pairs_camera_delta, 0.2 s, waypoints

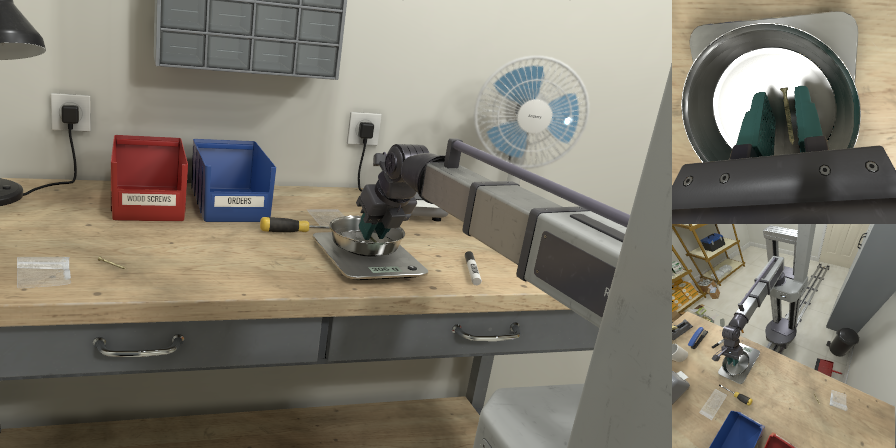R 73 9 1330, -31 64 70, 90 -5 44, 22. Base. Camera 498, 11 -94 -33

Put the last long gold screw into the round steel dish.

position x=+0 y=-2 z=-1 rotation rx=+0.1 ry=+0.0 rz=+0.1 | base forward=+0 left=+0 turn_left=+0.0
